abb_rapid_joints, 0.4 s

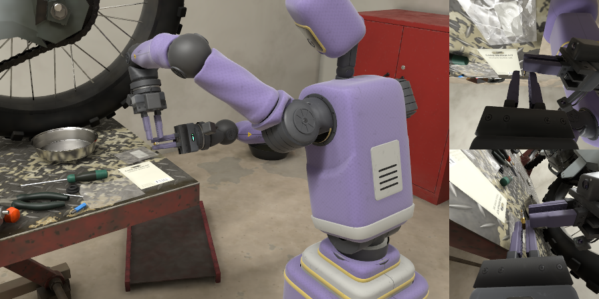R joints 74 -17 -78 70 -119 9 -72, 361 327 36, 13 99 0, 42 -5 91, 5. L joints -16 136 15 81 132 -99 -3, 354 337 63, -41 5 -91, -14 -99 1, 14. Torso joints 106. Camera -538 761 447, 75 -52 -39, -56 -83 2
T_ROB_R: MoveAbsJ [74.4,-17.3,-77.6,70.2,-119.4,8.5,-72.2], vmax, fine, tool0;
T_ROB_R: g_MoveTo 5.0;
T_ROB_L: MoveAbsJ [-16.0,136.4,14.7,81.2,132.0,-98.9,-3.5], vmax, fine, tool0;
T_ROB_L: g_MoveTo 13.9;
Set_torso [105.6];

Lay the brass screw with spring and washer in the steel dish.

T_ROB_R: MoveAbsJ [74.4,-17.5,-77.7,70.0,-119.2,8.4,-72.2], vmax, fine, tool0;
T_ROB_R: g_MoveTo 4.4;
T_ROB_L: MoveAbsJ [-15.6,135.0,13.7,84.5,131.0,-96.6,-1.7], vmax, fine, tool0;
